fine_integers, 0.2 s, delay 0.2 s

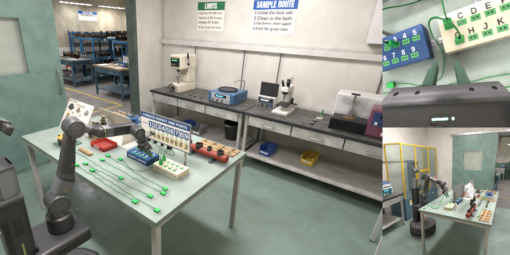R 643 -113 144, 45 6 -89, -14 -98 -14, 34. Base. Camera -378 -1280 948, 73 58 -36, 63 -77 4
64299,-11276,14395,-29445,2555,-6958,3388,0,0,0

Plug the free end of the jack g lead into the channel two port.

63396,-5906,13718,-27785,6891,-2644,3388,2,1,-1
